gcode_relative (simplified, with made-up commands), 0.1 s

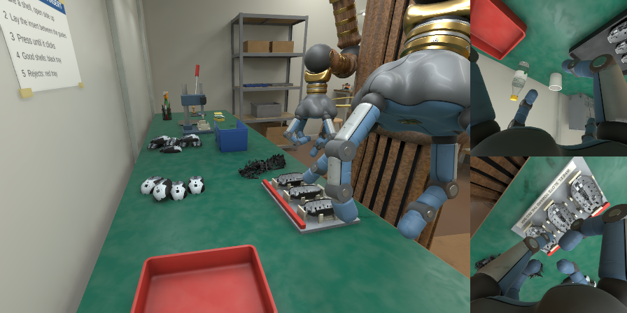R 236 27 154, 4 14 -99, 100 0 4, 15, tips 0 0 179, 34 0 132, 0 34 132, -34 0 132. L 440 473 248, 38 24 -89, -92 6 -38, 72, tips 0 46 179, 146 0 158, 0 -46 179, -146 0 158. Camera 651 644 401, -23 -91 -35, -97 25 -1

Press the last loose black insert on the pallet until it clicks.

T1 G91 G1 X-4.6 Y-12.7 Z7.2 A0.6 B-0.7 C-0.1 S14.9
T2 G91 G1 X-0.1 Y-0.4 Z0.2 A0.0 B0.0 C0.0 S71.8
